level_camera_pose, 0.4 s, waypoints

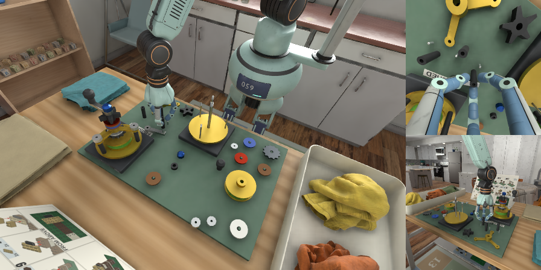R -106 495 505, 0 100 0, 84 0 -55, 19, tips 0 -16 147, 16 9 146, -16 9 146. Base. Camera 553, 6 75 66, 100 -8 0
R473624376500600500584500445019t500500500i500500500m500500500 B500500500

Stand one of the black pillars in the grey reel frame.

R473624376500600500584500445000t500508500i496497500m506496500
